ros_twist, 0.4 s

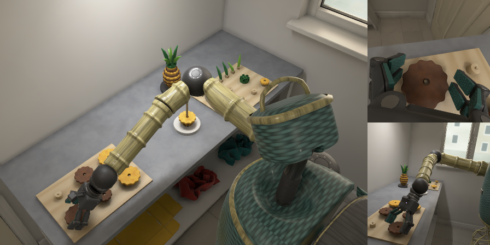R 616 395 826, 25 59 -76, 91 -41 -1, 100. Base. Camera -132 499 1997, 51 -45 -73, -66 -75 -1

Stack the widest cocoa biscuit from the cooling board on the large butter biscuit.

twist: {linear: {x: 0.000, y: 0.000, z: 0.021}, angular: {x: 0.00, y: 0.00, z: 0.00}}
gripper: {position: 0.089}
cmd_vel: {linear: {x: 0.000, y: 0.000}, angular: {z: 0.000}}
